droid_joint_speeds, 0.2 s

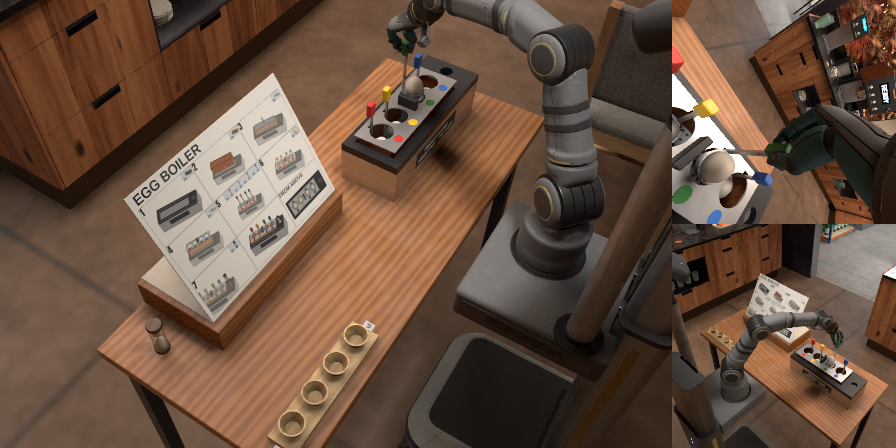R joints 41 22 18 83 -7 39 -29, 541 -247 267, -6 -30 -95, 100 0 -7, 9, tips 13 27 105, 18 49 105, 3 49 105. Torso joints 547. Base. Camera -34 925 1180, 35 -54 -77, -84 -54 -1

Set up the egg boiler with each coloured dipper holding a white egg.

[0.00, 0.00, 0.00, 0.00, 0.00, 0.00, 0.00, 1.00, 0.000, 0.000, 0.000, 0.000, 0.000, 0.000, 0.000, 0.000, 0.000, 0.000, 0.000, 0.000, 0.00]
